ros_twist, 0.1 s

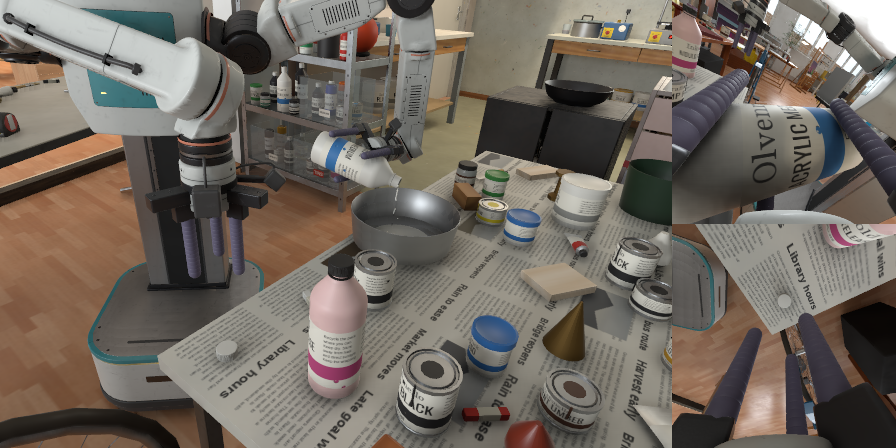R 612 224 812, 0 0 -100, 44 90 0, 52. L 201 464 823, 62 -78 9, -61 -41 68, 107. Camera 1130 317 1157, -87 13 -48, 12 99 5

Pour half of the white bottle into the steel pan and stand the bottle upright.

right_twist: {linear: {x: 0.000, y: 0.000, z: 0.000}, angular: {x: 0.00, y: 0.00, z: 0.00}}
right_gripper: {position: 0.052}
left_twist: {linear: {x: 0.000, y: 0.000, z: 0.001}, angular: {x: 0.25, y: -0.12, z: 0.00}}
left_gripper: {position: 0.098}
